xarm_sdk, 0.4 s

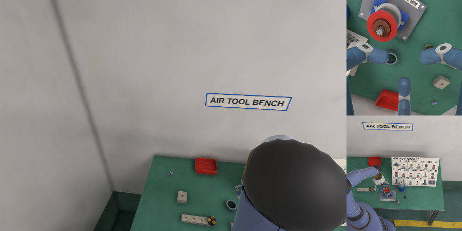R 256 -238 184, 1 0 -100, 42 91 1, 44, tips 0 -30 132, 26 15 132, -26 15 132. Base. Camera 27 125 789, 83 -25 -51, -28 -96 0
arm.set_servo_cartesian([256.1, -237.5, 184.4, 179.6, 0.3, 155.4])
arm.set_gripper_position(262)
arm.move_thumb(0.0, -30.0, 132.5)
arm.move_index(25.7, 15.1, 132.4)
arm.move_middle(-25.8, 15.1, 132.3)
base.move(0.0, 0.0, 0.0)

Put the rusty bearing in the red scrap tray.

arm.set_servo_cartesian([228.7, -272.9, 168.5, 180.1, 0.1, 155.4])
arm.set_gripper_position(259)
arm.move_thumb(0.0, -29.9, 132.5)
arm.move_index(25.8, 15.2, 132.4)
arm.move_middle(-25.2, 14.6, 132.2)
base.move(0.0, 0.1, 0.0)
